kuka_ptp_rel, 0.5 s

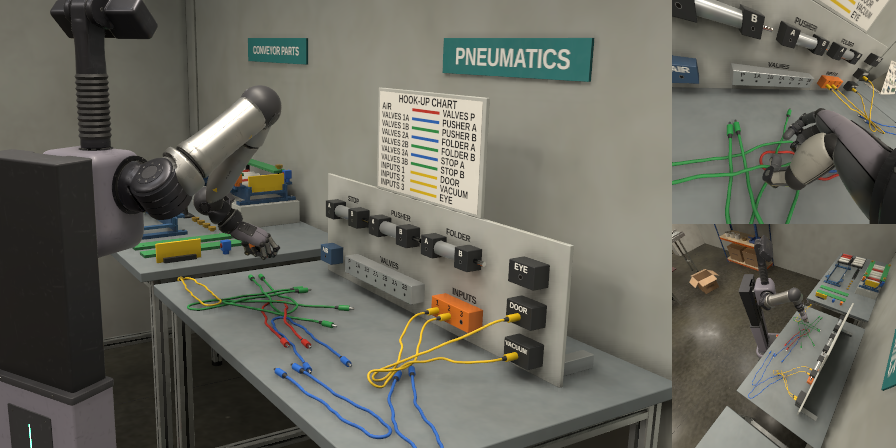R joints 130 21 31 134 67 75 15, 427 -148 969, 44 8 -89, 19 -98 0, 16, tips 14 20 90, 14 60 92, 5 36 62, -8 34 55. Torso joints 826. Base. Camera -1077 -1247 1488, 84 50 -23, 51 -86 1

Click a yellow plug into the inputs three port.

PTP_REL {A1 -7.95, A2 -15.26, A3 11.30, A4 -9.06, A5 1.25, A6 2.26, A7 -0.79}
GRIP(15.8)
